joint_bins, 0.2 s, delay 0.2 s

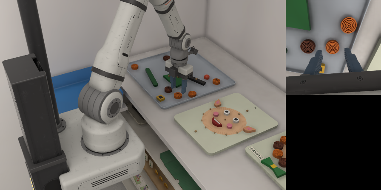R joints -25 30 120 0 30 6, 468 190 893, 0 0 -100, 33 -94 0, 46. Torso joints 521. Base. Camera -240 -937 1808, 35 73 -58, 89 -45 -3

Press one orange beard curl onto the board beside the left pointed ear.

128 128 128 128 128 128 107 128 128 128 128
